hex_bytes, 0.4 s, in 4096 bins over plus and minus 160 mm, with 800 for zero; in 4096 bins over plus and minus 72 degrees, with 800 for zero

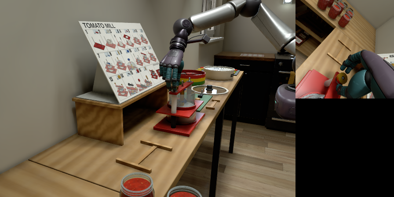R 101 210 864, 0 100 1, -43 1 -90, 34, tips 15 22 124, 24 71 126, 6 72 125, -10 40 66, -21 39 60. Base. Camera 395, 0 29 96, 100 0 0

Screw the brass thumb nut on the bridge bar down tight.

80A7FE8068007FD2EEA62800800800800800800800800800800800800800800800800800800
